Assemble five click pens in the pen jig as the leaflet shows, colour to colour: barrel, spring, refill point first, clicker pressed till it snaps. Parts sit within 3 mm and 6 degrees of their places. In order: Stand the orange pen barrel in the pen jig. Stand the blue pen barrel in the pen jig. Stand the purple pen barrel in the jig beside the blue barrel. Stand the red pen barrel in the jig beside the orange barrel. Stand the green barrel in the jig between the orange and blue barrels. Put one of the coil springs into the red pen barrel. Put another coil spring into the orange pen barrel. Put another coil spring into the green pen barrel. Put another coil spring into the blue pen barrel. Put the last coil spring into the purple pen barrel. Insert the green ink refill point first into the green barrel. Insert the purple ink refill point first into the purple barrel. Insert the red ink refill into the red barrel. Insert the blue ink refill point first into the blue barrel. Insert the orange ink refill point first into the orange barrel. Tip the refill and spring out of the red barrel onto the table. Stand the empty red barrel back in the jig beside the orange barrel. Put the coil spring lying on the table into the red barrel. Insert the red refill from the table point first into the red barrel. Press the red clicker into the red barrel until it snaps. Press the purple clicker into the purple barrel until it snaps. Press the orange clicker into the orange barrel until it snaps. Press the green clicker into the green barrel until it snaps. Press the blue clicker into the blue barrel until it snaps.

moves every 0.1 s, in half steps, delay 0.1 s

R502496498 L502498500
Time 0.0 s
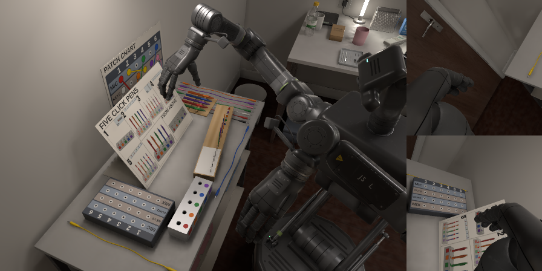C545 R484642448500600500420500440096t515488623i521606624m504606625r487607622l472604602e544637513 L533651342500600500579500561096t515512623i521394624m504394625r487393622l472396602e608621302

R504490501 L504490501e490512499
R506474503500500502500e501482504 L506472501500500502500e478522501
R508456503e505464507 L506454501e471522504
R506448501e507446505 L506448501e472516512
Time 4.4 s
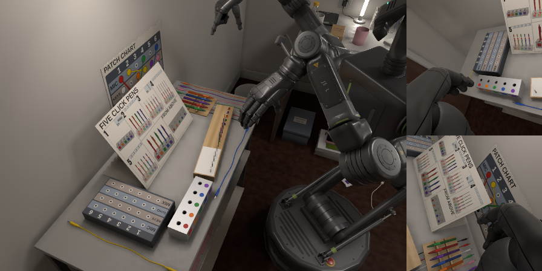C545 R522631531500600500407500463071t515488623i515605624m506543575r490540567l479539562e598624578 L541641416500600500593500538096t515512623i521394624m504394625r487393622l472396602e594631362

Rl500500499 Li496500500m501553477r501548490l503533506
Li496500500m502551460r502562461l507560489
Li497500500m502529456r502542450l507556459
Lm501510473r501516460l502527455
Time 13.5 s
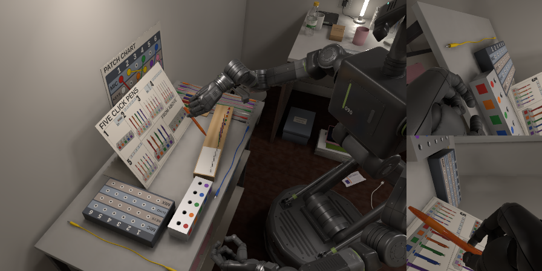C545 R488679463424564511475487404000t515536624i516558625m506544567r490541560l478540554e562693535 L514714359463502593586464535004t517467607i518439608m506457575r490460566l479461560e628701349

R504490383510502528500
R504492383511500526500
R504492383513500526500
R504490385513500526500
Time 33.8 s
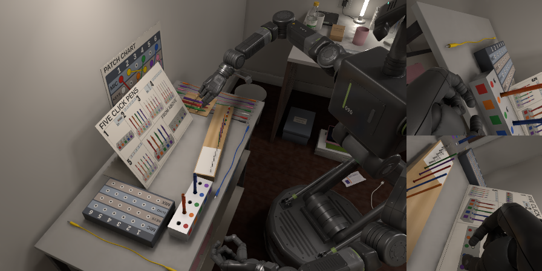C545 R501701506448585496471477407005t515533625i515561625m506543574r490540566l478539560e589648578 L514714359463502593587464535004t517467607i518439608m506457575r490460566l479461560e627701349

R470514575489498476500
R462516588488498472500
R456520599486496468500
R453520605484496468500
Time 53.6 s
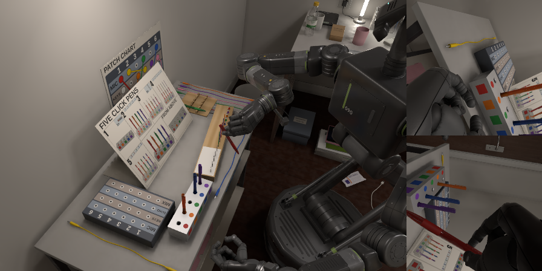C545 R519676434414549514478489403000t515538624i516558625m507544566r490542559l478541554e547670524 L514714359463502593586464535004t517467607i518439608m506457575r490460566l479461560e628701349

R458512391511502524500
R454514393511500524500
R452512393511500524500
R450514392509500523500
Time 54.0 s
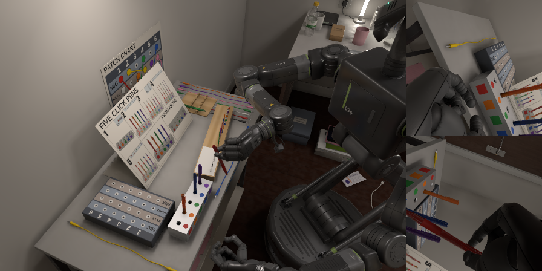C545 R512678411408533519478493403000t515538624i516558625m507544566r490542559l478541554e544671501 L514714359463502593586464535004t517467607i518439608m506457575r490460566l479461560e628701349

R450514392509500523500
R452516394511498524500e524492398
R450514394511498524500t501504499i501494498e532488395
R445516398509498523500e543490391
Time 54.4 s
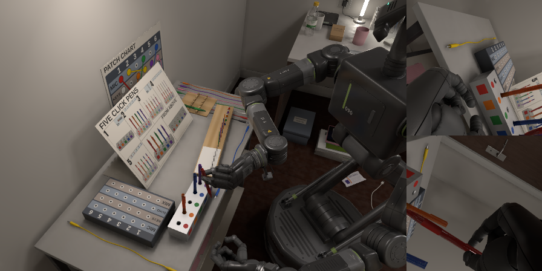C545 R502680389404516521478497403000t515538624i516558625m507544566r490542559l478541554e548671480 L514714359463502593586464535004t517467607i518439608m506457575r490460566l479461560e628701349

R439518417507498519500
R432522450506498513500
R433520485505498507500
R447516507502498502500
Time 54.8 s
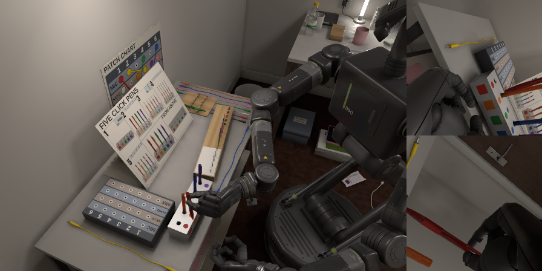C545 R490683372403501522478500403000t516537624i516558625m507544566r490542559l478541554e556669461 L515714359463502593587464535004t517467607i518439608m506457575r490460566l479461560e628701349

R466510513
hold
hold
R499500504
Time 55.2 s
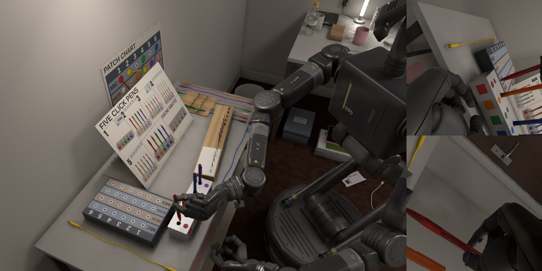C545 R483685372402500522478501402000t516537624i516558625m507544566r490542559l478541554e557669460 L514714359463502593587464535004t517467607i518439608m506457575r490460566l479461560e628701349

hold
hold
hold
hold
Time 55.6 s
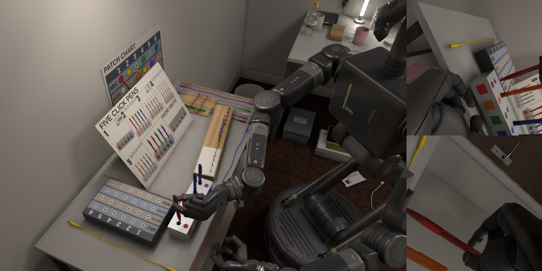C545 R483686372402500521479501402000t516537624i516558625m507544566r490542559l478541554e557669460 L514714359463502593587464535004t517467607i518439608m506457575r490460566l479461560e628701349

R501496504
R501496508
hold
hold
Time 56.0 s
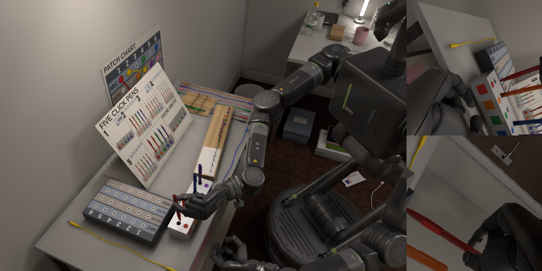C545 R483686373402500522478501402000t516537624i516558625m507544566r490542559l478541554e557669460 L514714359463502593587464535004t517467607i518439608m506457575r490460566l479461560e628701349

hold
R502506502499502506500
R504514501498502512500
R506520501498500512500
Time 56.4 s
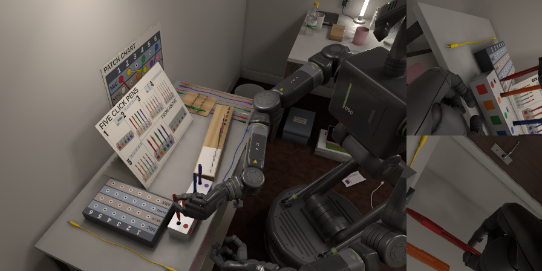C545 R483686373402499522478500402000t516537624i516558625m507544566r490542559l478541554e557670460 L514714359463502593587464535004t517467607i518439608m506457575r490460566l479461560e628701349

R504520503
R504524503
R502528502
R502532502
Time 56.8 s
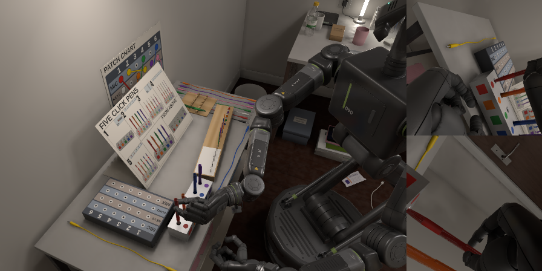C545 R483691373403494522478499402000t516537624i516558625m507544566r490542559l478541554e559673458 L514714359463502593587464535004t517467607i518439608m506457575r490460566l479461560e628701349

R501532504
R501518504
R502506502
R502498502
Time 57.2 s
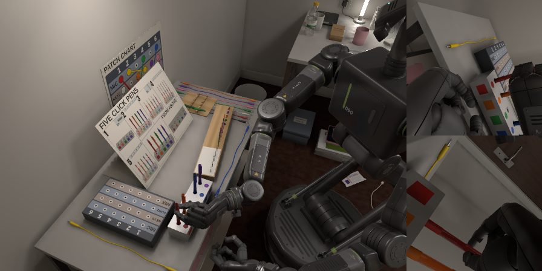C545 R483697373403494522478499402000t516537624i516558625m507544566r490542559l478541554e562676457 L514714359463502593587464535004t517467607i518439608m506457575r490460566l479461560e628701349

hold
hold
R501502504t500503499i500498499
R501506504t500501500i500499500
Rt500499500i500501500
